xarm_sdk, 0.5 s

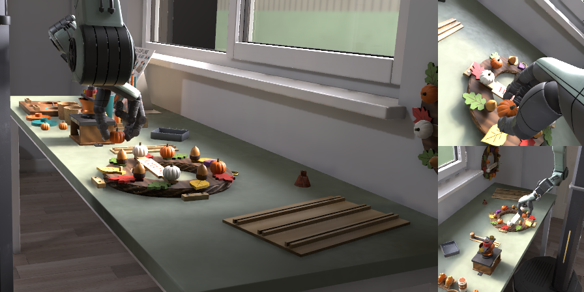R 201 139 111, -1 1 -100, 100 1 -1, 31, tips 20 28 149, 31 78 150, 8 78 150, -13 51 68. Base. Camera -136 -1243 380, 39 90 -20, 92 -39 5
arm.set_servo_cartesian([200.7, 139.0, 111.0, -179.7, -0.3, 90.5])
arm.set_gripper_position(227)
arm.move_thumb(19.8, 28.1, 148.8)
arm.move_index(31.1, 77.7, 150.0)
arm.move_middle(7.7, 78.3, 150.1)
arm.move_ring(-13.4, 51.1, 67.8)
base.move(0.0, 0.0, 0.0)

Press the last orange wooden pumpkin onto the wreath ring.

arm.set_servo_cartesian([208.1, 82.2, 83.4, -179.7, -0.2, 83.0])
arm.set_gripper_position(117)
arm.move_thumb(20.8, 42.1, 145.8)
arm.move_index(30.1, 71.2, 148.0)
arm.move_middle(7.7, 69.3, 147.1)
arm.move_ring(-13.4, 50.6, 68.1)
base.move(-0.1, 0.0, 0.0)
